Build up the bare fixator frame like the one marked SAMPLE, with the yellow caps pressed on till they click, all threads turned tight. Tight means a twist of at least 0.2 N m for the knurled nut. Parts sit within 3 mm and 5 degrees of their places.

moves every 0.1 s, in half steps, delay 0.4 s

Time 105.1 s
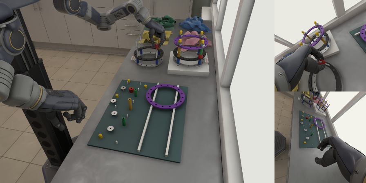C538 R444604352500600500575500566033t514523625i524571625m506571626r490540566l479539559e366598345 L519626513500600495400501502013t513469625i524441626m506441625r490457556l478458551e441608564

L498530501
L498516501497500499500
L498504501
hold
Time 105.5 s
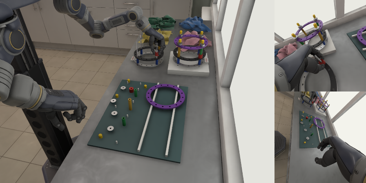C538 R444604352500600500575500566033t514523625i524571625m506571626r490540566l479539559e366598344 L519637513500597475400501501013t514469625i524441627m506441625r490457556l478458551e429618560

hold
Lt501493498i499505498m500502499
Lt499500500i500501500m500501500
Lt500501500i500498500m500498500
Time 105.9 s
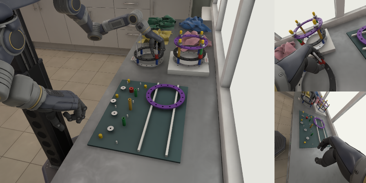C538 R444604352500600500575500566033t514523625i524571625m506571626r490540566l479539559e366598344 L519640513501596473400501501013t514469625i524441627m506441625r490457556l478458551e426620558

Lt500502500i500497500m500497500
Lt500503500i499496500m500496500
Lt501507499i499489499m500492500r500501502l500501501
Lt501507499i499489499m500491500r500503503l501503503
Lt501504500i500493499r500501505l501502505
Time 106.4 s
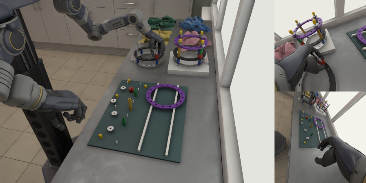C538 R444604352500600500575500566033t514523625i524571625m506571626r490540566l479539559e366598344 L519640513500596473400501502017t514471625i525439627m506440625r490457556l478458551e426620558

Lr500501503
Lr500499505l500500502
L498498501r500501505l500499503
L498496501l500500503
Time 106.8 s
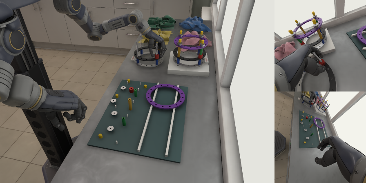C538 R444604352500600500575500566033t514523625i524571625m506571626r490540566l479539559e366598344 L519640513500596473400501501033t514478624i523429626m506431625r490459558l479460553e426620558

L498486501503500501500
L498474501507500501500r500500501
L499462498513500501500l500500501
L498452496523500499500
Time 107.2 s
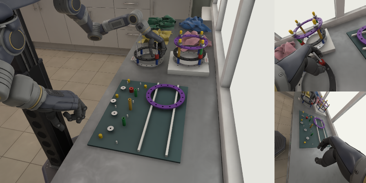C538 R444604352500600500575500566033t514523625i524571625m506571626r490540566l479539559e366598344 L519640513501596473400501501034t515478625i524428626m506429625r490459564l478460557e426620558

L498438494528500499500e558446523
L498420494528500499500e568432523
L495412487522502500500e569434514
L486416473e562444504
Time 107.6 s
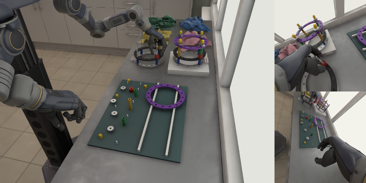C538 R444604352500600500575500566033t514523625i524571625m506571626r490540566l479539559e366598344 L519634513500598481400500502034t515478625i524428626m506429625r490460566l478461559e430617560

L475444452503504501500
L465490428
L461522412500506500500
L458532407500506500500e531514461
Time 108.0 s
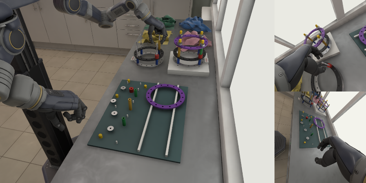C538 R444604352500600500575500566033t514523625i524571625m506571626r490540566l479539559e366598345 L519617511501600499400501502034t515478625i524428626m506429625r490460566l478461559e444604564

L457532408500506500500e534510457
L457532408500506500500e537512449
L457532409500506500500e537512443
L459532409500506500500e536510437
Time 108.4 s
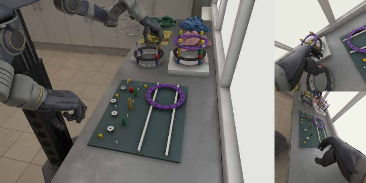C538 R444604352500600500575500566033t514523625i524571625m506571626r490540566l479539559e366598345 L511615494500600499400500506034t515478625i524428626m506429625r490460566l478461559e453602560

L459532409e537510432
L457532409500504500500e532510428
L458530411500506500500e527510426
L460528415498506501500e523508425
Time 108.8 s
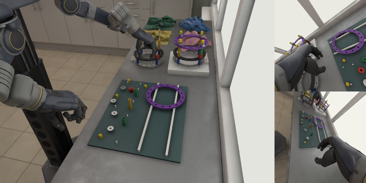C538 R444604352500600500575500566033t514523625i524571625m506571626r490540566l479539559e366598345 L502623474501600500401501510034t515478625i524428626m506429625r490460566l478461559e461604549

L465532428498504501500e513508438
L476536447500504500500
L484536468
L490534487
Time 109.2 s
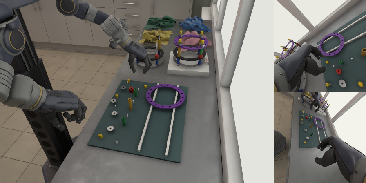C538 R444604352500600500575500566033t514523625i524571625m506571626r490540566l479539559e366598345 L493630453500600500401500514034t515478625i524428626m506429625r490460566l478461559e468606533

L496524500498502501500
hold
hold
hold
